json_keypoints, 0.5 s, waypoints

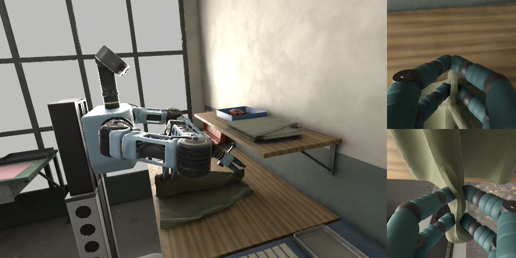R 243 -76 172, -23 14 -96, -4 -99 -14, 1, tips 18 0 130, 19 17 130, -19 16 130, -19 -2 130. L 630 -10 97, 76 -10 -64, -13 -99 0, 0, tips 19 4 131, 19 -5 133, -19 -6 132, -19 10 131. Base. Camera 161 -908 589, 24 94 -25, 96 -27 -8
{"right": {"points": [270.3, -93.1, 287.1, 243.1, -65.4, 173.1, 242.3, -85.9, 170.2], "thumb": [17.8, 0.0, 129.9], "index": [18.6, 16.9, 130.0], "middle": [-18.6, 15.7, 130.1], "ring": [-18.6, -1.5, 130.4]}, "left": {"points": [539.3, 1.9, 173.8, 629.2, -19.9, 96.6, 631.7, 0.0, 96.6], "thumb": [18.5, 4.3, 131.5], "index": [18.6, -5.0, 132.8], "middle": [-18.6, -6.3, 132.1], "ring": [-18.6, 10.0, 131.2]}, "base": [0.0, 0.0, 0.000]}

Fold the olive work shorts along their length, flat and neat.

{"right": {"points": [271.5, -141.5, 245.9, 242.1, -101.2, 136.3, 240.7, -120.5, 131.4], "thumb": [18.1, 19.6, 117.2], "index": [18.6, -13.5, 113.4], "middle": [-18.6, -14.7, 113.2], "ring": [-18.6, 27.9, 108.6]}, "left": {"points": [539.3, -13.6, 160.5, 628.1, -38.4, 83.1, 631.4, -18.6, 83.1], "thumb": [18.5, -19.4, 116.7], "index": [18.6, 31.5, 106.8], "middle": [-18.6, 28.0, 107.4], "ring": [-18.6, -23.0, 110.2]}}
